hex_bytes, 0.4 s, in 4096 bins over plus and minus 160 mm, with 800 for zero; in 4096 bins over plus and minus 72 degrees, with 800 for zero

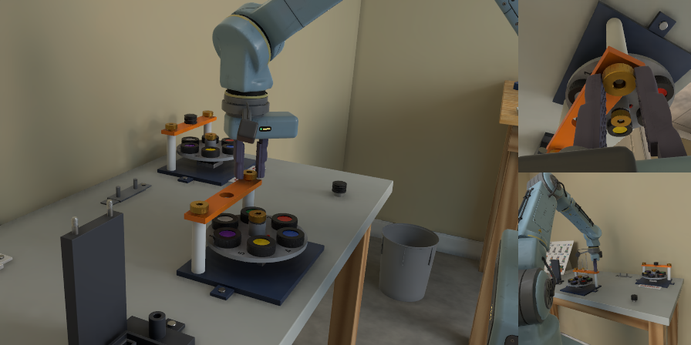R -11 257 765, 0 100 0, 96 0 27, 21. Base. Camera 367, 2 32 95, 100 -5 0

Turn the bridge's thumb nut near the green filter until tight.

8628337F57FF804DA2CA2800800800
